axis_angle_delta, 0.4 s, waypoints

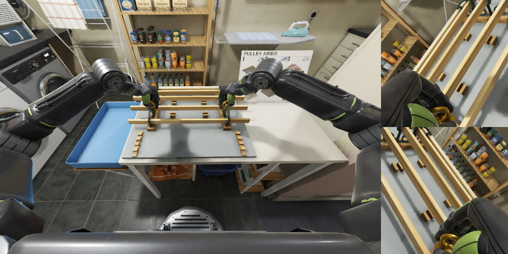R 526 -149 173, 0 1 -100, 88 47 0, 10, tips 15 34 124, 22 58 125, 4 60 125, -13 55 121, -28 57 109. L 522 163 175, 0 0 -100, -89 46 0, 11, tips 15 -34 125, 22 -60 125, 3 -61 126, -13 -54 121, -28 -57 110. Base. Head 0 50. Camera 100 0 546, 64 0 -77, 0 -100 0

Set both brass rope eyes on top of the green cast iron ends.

right position: 5.1 -4.1 1.6; rotation: 0.00 -0.01 -1.00 26.6; gripper: 0.0; thumb: 0.1 1.1 -0.4; index: -0.1 -0.7 -0.2; middle: 0.0 -0.5 -0.1; ring: 0.0 0.0 0.0; little: 0.0 0.0 0.0
left position: 5.0 4.1 1.5; rotation: 0.01 0.00 1.00 27.6; gripper: 0.0; thumb: 0.1 -1.4 -0.4; index: -0.1 0.7 -0.2; middle: 0.1 0.5 -0.2; ring: 0.0 0.0 0.0; little: 0.0 0.0 0.0
